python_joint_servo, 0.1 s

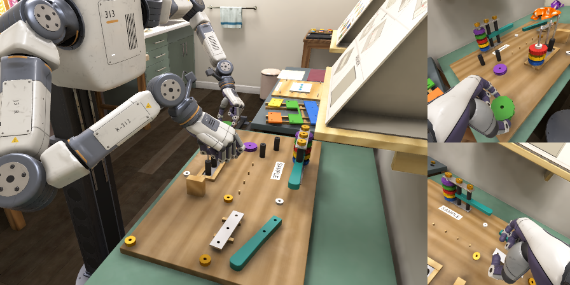R joints 23 40 -37 129 30 -80 54, 462 -120 175, -2 26 -97, 100 9 0, 16, tips 17 25 107, 17 69 108, 7 43 74, -10 40 66, -22 39 59. L joints 74 91 -125 115 140 -12 -51, 325 327 61, -17 -39 -91, -92 38 0, 32, tips 15 -14 124, 15 -77 125, 6 -44 63, -10 -41 57, -21 -40 52. Torso joints 799. Base. Camera 687 -747 567, -32 83 -46, 93 36 -1
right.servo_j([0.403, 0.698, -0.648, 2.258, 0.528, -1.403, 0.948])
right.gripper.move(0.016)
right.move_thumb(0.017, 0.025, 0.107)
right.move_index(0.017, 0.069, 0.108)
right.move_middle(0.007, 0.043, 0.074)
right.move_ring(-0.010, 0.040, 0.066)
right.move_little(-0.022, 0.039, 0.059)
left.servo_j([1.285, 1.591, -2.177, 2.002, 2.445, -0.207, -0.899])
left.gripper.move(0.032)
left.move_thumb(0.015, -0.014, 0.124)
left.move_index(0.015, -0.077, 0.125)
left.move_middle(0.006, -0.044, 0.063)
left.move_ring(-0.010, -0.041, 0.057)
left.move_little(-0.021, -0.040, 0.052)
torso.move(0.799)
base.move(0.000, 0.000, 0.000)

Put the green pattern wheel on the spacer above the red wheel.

right.servo_j([0.405, 0.585, -0.678, 2.169, 0.368, -1.435, 1.066])
right.move_index(0.017, 0.068, 0.107)
right.move_ring(-0.010, 0.040, 0.065)
right.move_little(-0.021, 0.039, 0.059)
left.servo_j([1.261, 1.600, -2.065, 2.093, 1.915, -0.223, -0.309])
left.gripper.move(0.017)
left.move_thumb(0.016, -0.029, 0.122)
left.move_index(0.016, -0.063, 0.123)
left.move_ring(-0.010, -0.042, 0.056)
